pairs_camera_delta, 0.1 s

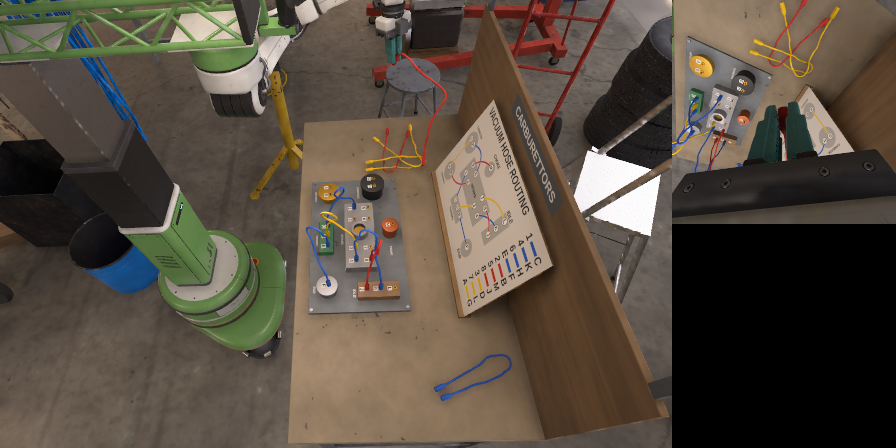R 177 -509 1176, 13 68 72, 80 -50 33, 12. Base. Camera 1125, -7 -55 -84

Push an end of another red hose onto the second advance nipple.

position x=-3 y=+0 z=-14 rotation rx=-5.2 ry=+6.7 rz=+3.6 grip=-12 | base forward=+0 left=+0 turn_left=+0.0
